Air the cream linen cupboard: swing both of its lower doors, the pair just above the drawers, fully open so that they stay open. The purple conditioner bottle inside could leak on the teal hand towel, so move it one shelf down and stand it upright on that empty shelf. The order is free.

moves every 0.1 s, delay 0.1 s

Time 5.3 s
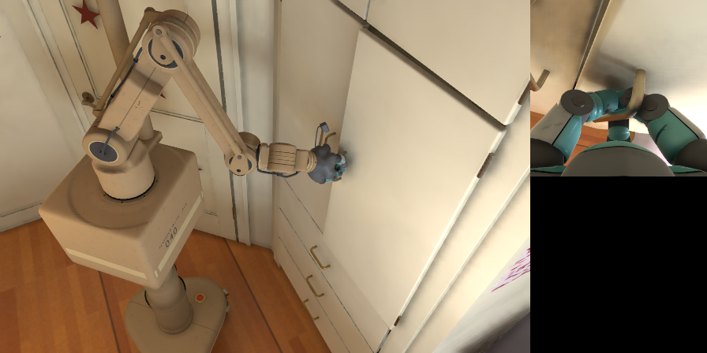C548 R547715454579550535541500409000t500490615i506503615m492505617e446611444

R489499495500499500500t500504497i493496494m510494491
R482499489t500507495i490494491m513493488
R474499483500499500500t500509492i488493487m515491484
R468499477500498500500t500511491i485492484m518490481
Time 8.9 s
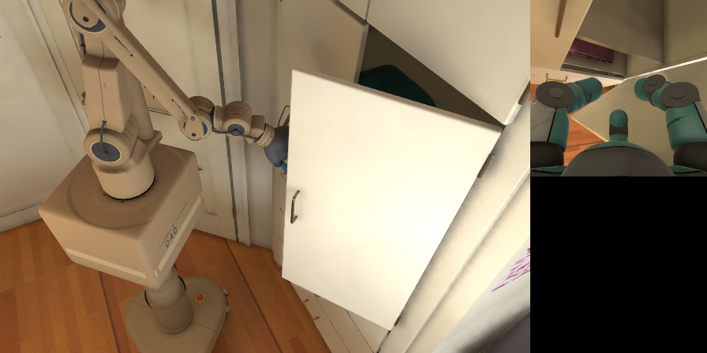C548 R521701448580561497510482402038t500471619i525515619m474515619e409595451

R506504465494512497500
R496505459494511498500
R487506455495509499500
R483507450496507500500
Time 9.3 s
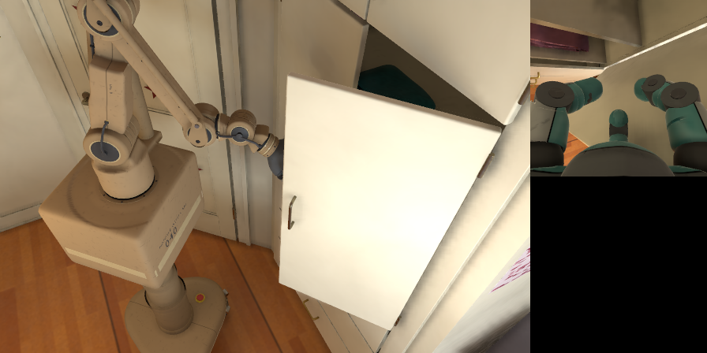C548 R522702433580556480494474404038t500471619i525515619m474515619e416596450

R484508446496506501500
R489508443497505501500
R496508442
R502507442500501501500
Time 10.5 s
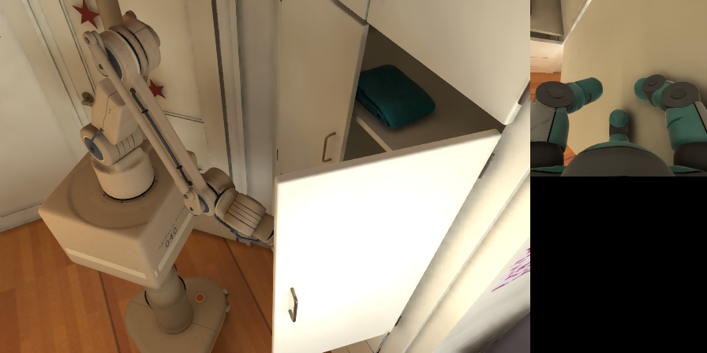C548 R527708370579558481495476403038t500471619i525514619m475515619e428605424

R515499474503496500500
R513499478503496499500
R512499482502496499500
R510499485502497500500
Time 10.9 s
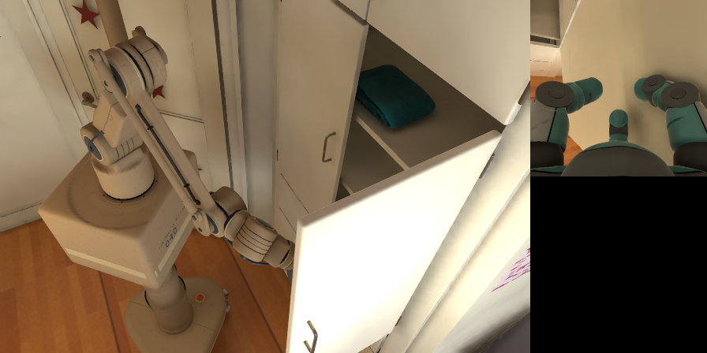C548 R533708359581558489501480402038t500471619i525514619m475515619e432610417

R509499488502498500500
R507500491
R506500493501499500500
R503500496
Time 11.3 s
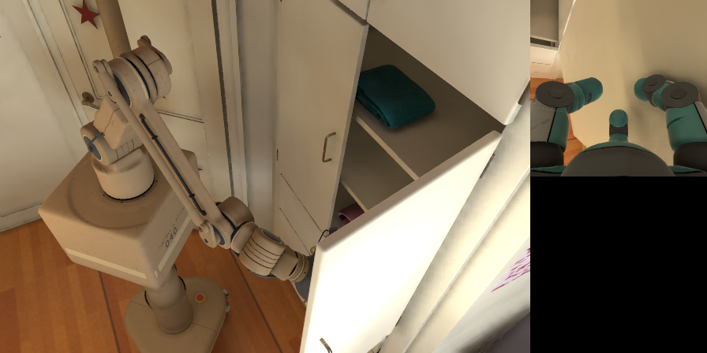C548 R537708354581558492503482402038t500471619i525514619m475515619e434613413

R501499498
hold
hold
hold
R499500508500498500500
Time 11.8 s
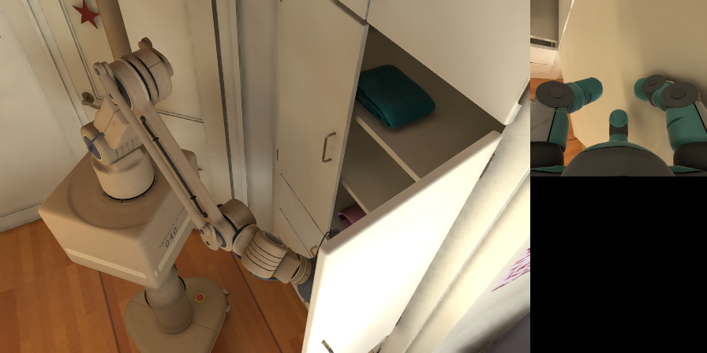C548 R537708353581559493504483402038t500471619i525514619m475515619e434613413

R498499519501497500500
R496498532502496499500
R495498542502494499500
R494498549502493500500
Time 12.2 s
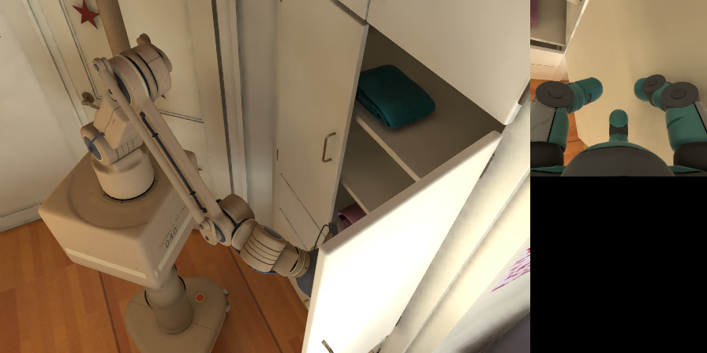C548 R537708360581558497507484402038t500471619i525514619m475515619e434612415

R494498553503492500500
R493498556503492500500
R493498557503491500500
R493498557503491500500
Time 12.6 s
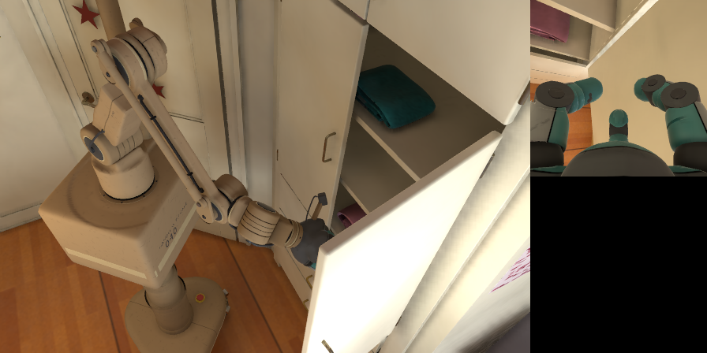C548 R534707382581558507517487402038t500471619i525514619m475515619e431607423

R493498556503491500500
R493498556503492500500
R492498556503492500500
R492498556503491500500
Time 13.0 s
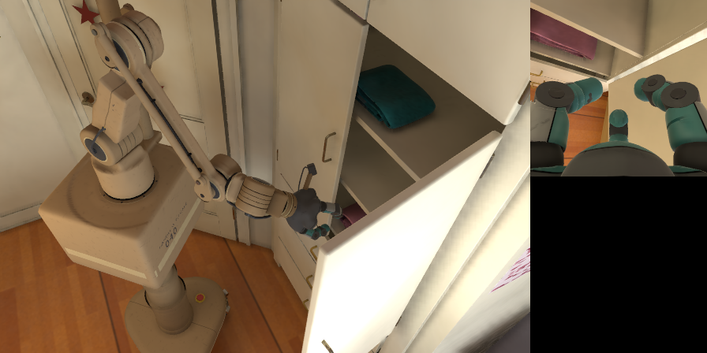C548 R531706409580557520530491405038t500471619i525514619m475515619e428603432

R493499556504491500500
R494499556504491500500
R494499556503491500500
R494499557503491499500
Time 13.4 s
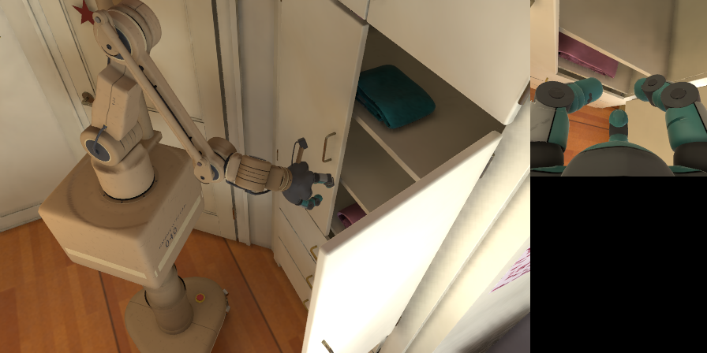C548 R529706429577556530540495408038t500471619i525514619m475515619e427601438

R496500557504491499500
R499502555504491498500
R504505552504491498500
R509508544503492498500
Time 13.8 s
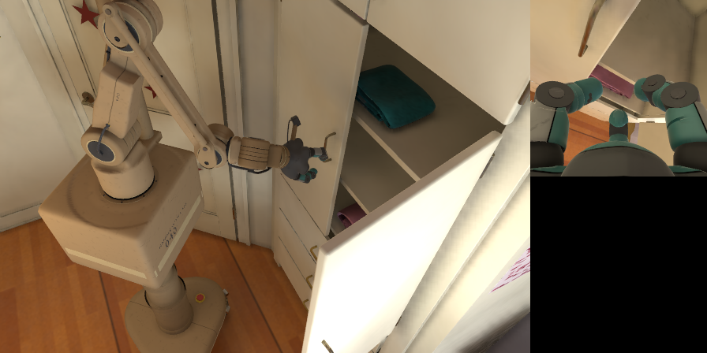C548 R527706453573553542551498414038t500471619i525514619m475515619e428601444

R515511534503494499500
R519513523502495499500
R521514516501496499500t500501500i499499500m501499500
R518513512501497499500t500505500i496498500m504498500
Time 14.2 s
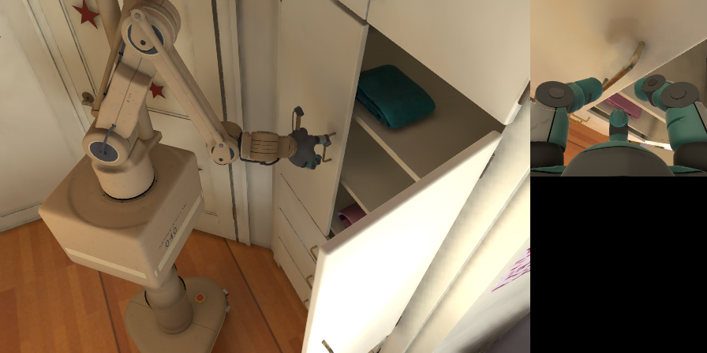C548 R532710468570550550558500419038t500471619i525514619m475515619e438605447

R514510510t500508500i493496500m507496500
R507505505500499500500t500510500i490494503m509495503
Rt500511500i489494502m511494502
Rt500507497i489494495m511493496
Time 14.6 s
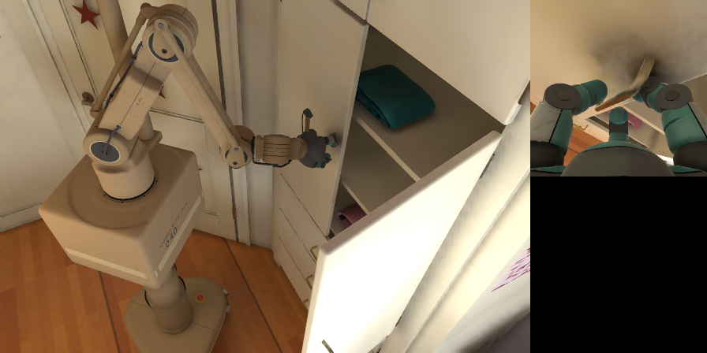C548 R539715472569549553561500420027t500477620i521512621m479512621e445610448

Rt500514490i478487482m521488482
Rt500520483i472484470m526485469
Rt500520483i478487476m521488474
R498499499t500520483m519489477
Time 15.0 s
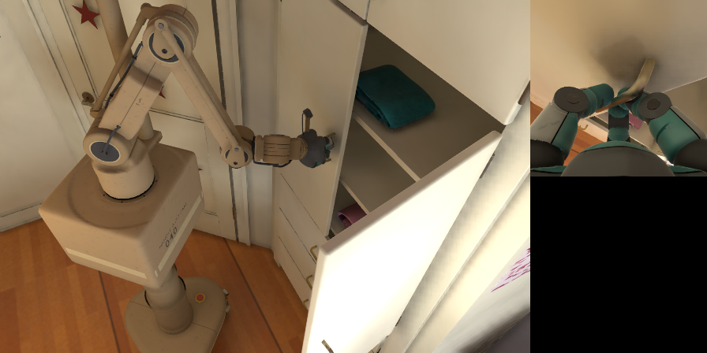C548 R539715472569550553561500421003t500484618i508504617m490505617e445610448

R492498497500499500500i481489479
R484499494500498500500i481489478m519489478
R473499491500497500500
R464498489499496501500t500519485i483490481m517490482
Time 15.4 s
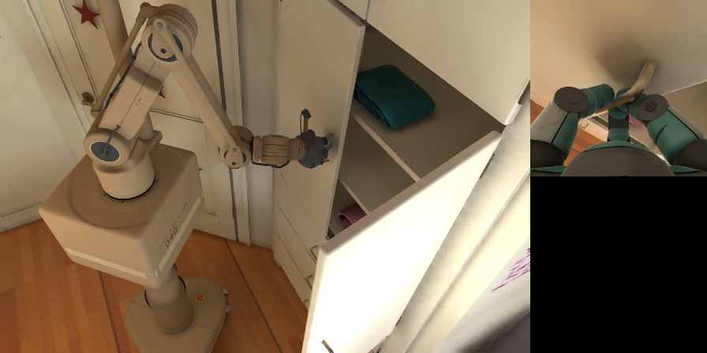C548 R536715471568550554562500421002t500484618i507504617m491505616e444609447

R457498490498496503500t500517486i486491485m514491485
R453499491497497504500t500518485i485490484m515490484
R454499494495499506500t500520483i483489480m517489481
R458498496494500506500t500516487i486491485m514491485
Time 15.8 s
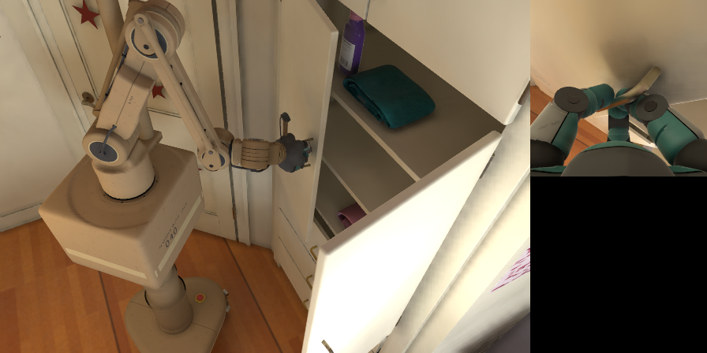C548 R519715467564553555566500425002t500484618i507504617m491505617e437605445

R468498498495501506500t500506496i495497495m505496495
R478498499497501504500t500499500i501500500m499500499
R487497498499501502500i503501498m499501499
R493497498500502501500t500499499m499501498
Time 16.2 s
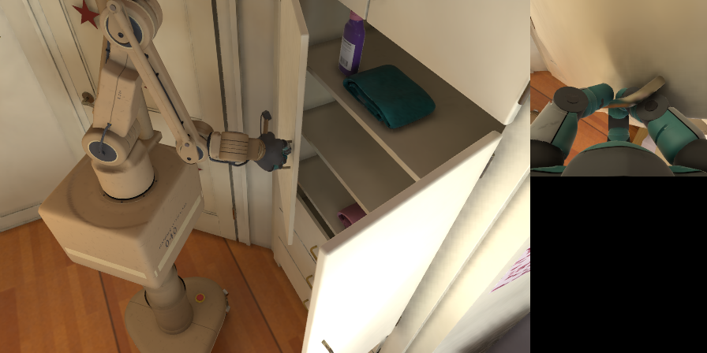C548 R505714466560562551565500424005t500482619i507504617m489506617e426599446

R496496498500502500500t500500499i502501497m499501498
R495496497t500499499i503502499m497502500
R492493493501500498500t500494500i510506502m492505502
R488490488503498497500t500490500i516509504m489506504
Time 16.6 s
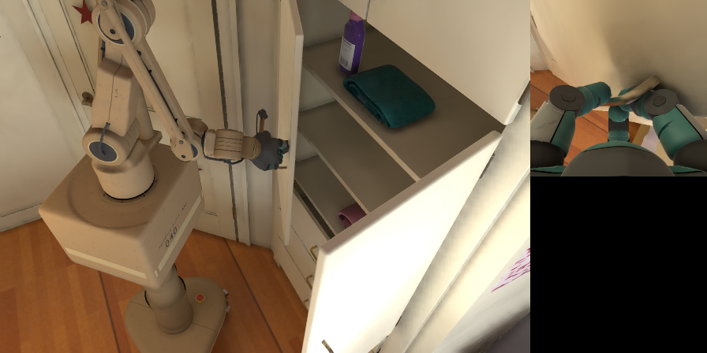C548 R503713466561562550563500423009t500479619i510506614m489507615e423599447

R487490480503495498500t500490500i513508504m489506503
R491493473503493499500t500495501m492505503
R502497469503491501500i505503502
R516499468503489502500m497502501
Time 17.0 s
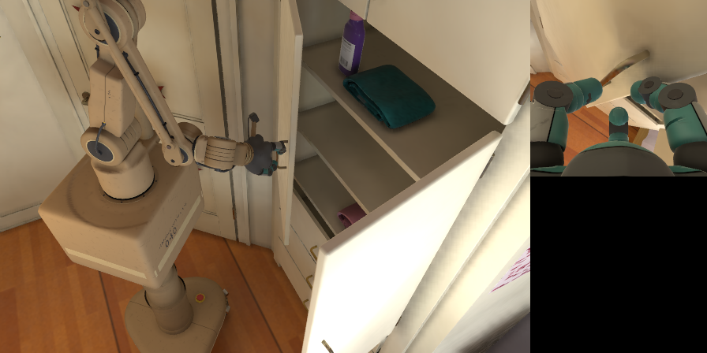C548 R498710458560558555568501426033t500470619i523513618m478513618e419598443

R532502472503487504500t500501500
R544504478503485505500
R553506488504484505500
R557507497504484505500
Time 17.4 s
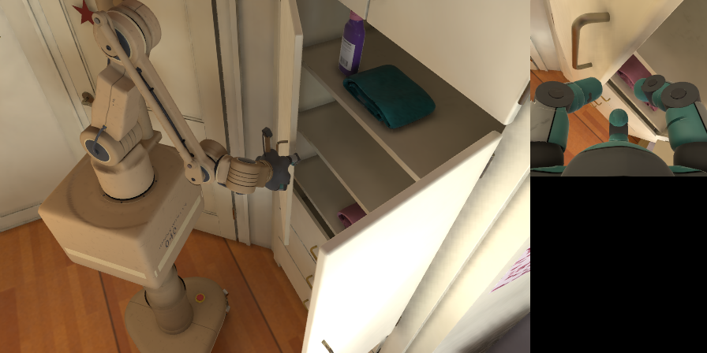C548 R510710447545558568580507440037t500470619i525514619m475514619e430603435

R556508508503484505500
R551508516503484505500
R539507524503486505500
R526506530502487504500
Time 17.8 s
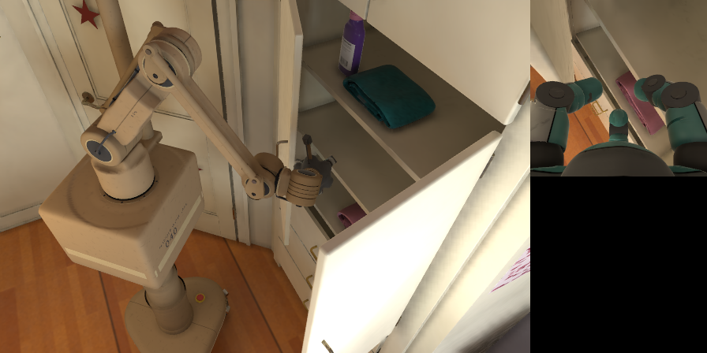C548 R533713449523557579591517461037t500471619i525514619m475514619e449615432

R509505536502488504500
R495504538502490503500
R481503535502491503500
R472502530501492502500
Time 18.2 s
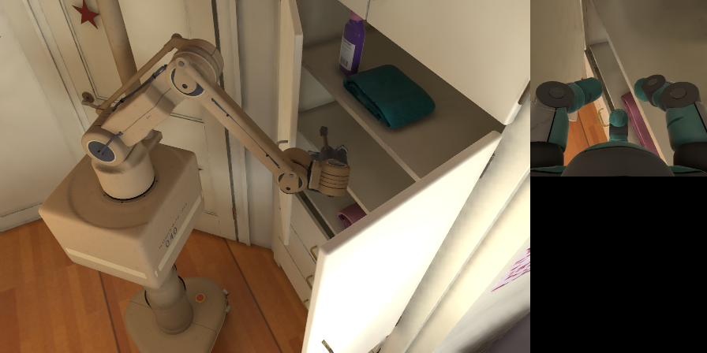C548 R538716463506555583595523478037t500471619i525514619m475514619e457622436

R466500524501494502500
R462500520501495502500
R456499518500495502500
R451498519500495501500
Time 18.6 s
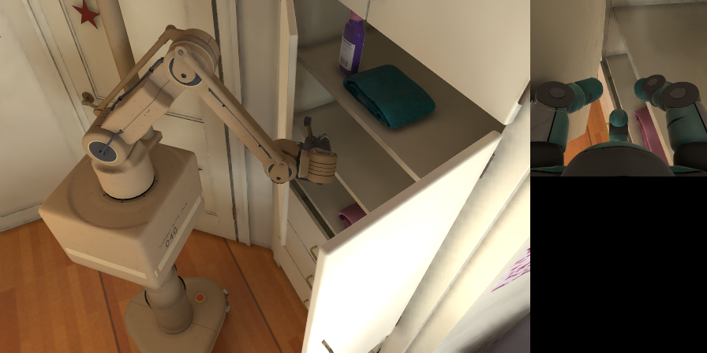C548 R525717474496554584596526487037t500471619i525514619m475514619e455619441

R449497519500495501500
R450496519499496501500
R452496520499496501500
R454495522499496501500
